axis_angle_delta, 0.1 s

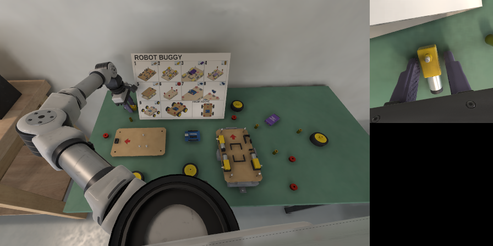R 818 195 16, -3 -19 -98, -99 16 0, 34. Base. Head -7 54. Camera 242 -9 634, 58 -7 -81, -13 -99 0

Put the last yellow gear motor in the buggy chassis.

position: 0.0 0.0 0.0; rotation: -0.01 0.04 -1.00 0.5; gripper: 0.0
